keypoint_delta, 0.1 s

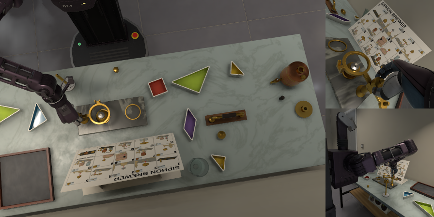R -338 1134 175, -1 100 2, 50 2 -86, 20, tips 12 24 104, 20 56 105, 5 57 105, -8 36 47, -18 35 43. Base. Camera 1266, 0 98 18, 100 0 0

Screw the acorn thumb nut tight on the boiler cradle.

R498500499520500489483499508t503519493i498491498m499488496r500500500l500499501 B500500500
